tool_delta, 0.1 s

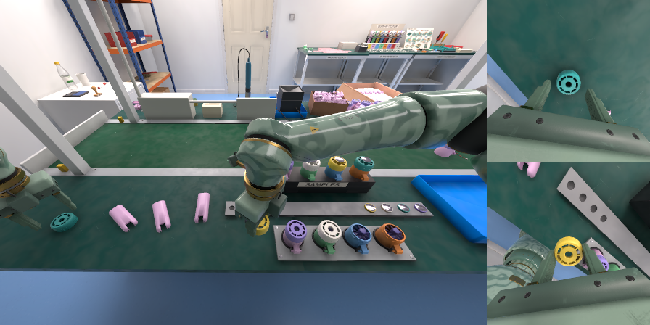R 35 355 190, 0 100 -2, 60 1 80, 50. L -524 408 236, 1 100 0, 65 -1 76, 66. Base. Head 0 42. Camera 457, 0 67 74, 100 0 0

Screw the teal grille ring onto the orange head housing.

R500500500500500500494 L500499522500500500500 B500500500 E500500
